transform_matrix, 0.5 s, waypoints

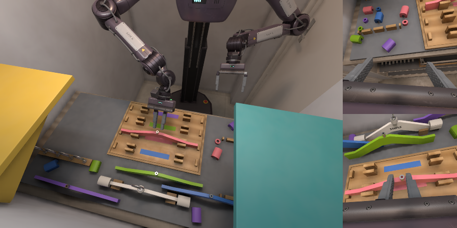R 641 -180 993, 74 -10 -67, -20 -98 -7, 24. L 413 151 1009, 71 -1 -71, -25 -94 -24, 110. Base. Camera 959 -96 1595, -54 -5 -84, -8 100 -1
right matrix: 0.644 -0.202 0.738 0.641 -0.190 -0.977 -0.102 -0.180 0.742 -0.074 -0.667 0.993; gripper: 0.024
left matrix: 0.664 -0.247 0.706 0.413 -0.343 -0.939 -0.006 0.151 0.665 -0.238 -0.708 1.009; gripper: 0.110
base: 0.000 0.000 0.000

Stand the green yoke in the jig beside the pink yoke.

right matrix: 0.365 -0.557 0.746 0.603 -0.763 -0.639 -0.103 -0.148 0.534 -0.531 -0.658 1.001
left matrix: 0.664 -0.247 0.706 0.413 -0.343 -0.939 -0.007 0.151 0.665 -0.238 -0.708 1.009
